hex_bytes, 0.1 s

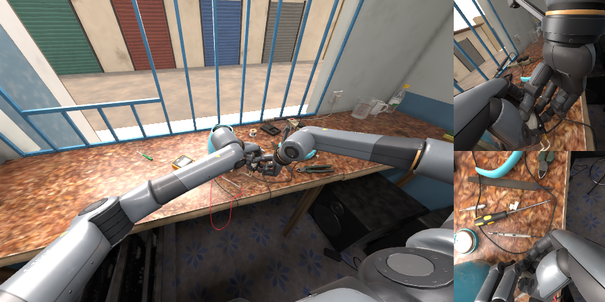R 128 461 455, -76 50 42, 56 83 3, 21, tips 17 27 123, 25 63 125, 6 65 124, -14 43 57. L 115 457 453, 24 97 -1, -61 14 -78, 30, tips 17 -23 124, 26 -69 125, 6 -69 124, -13 -40 60. Camera 573, 0 65 76, 100 0 0

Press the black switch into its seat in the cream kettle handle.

800800800800800800C56800800800800800800800800800800800800800800800800800800D84800800800800800800800800800800800800
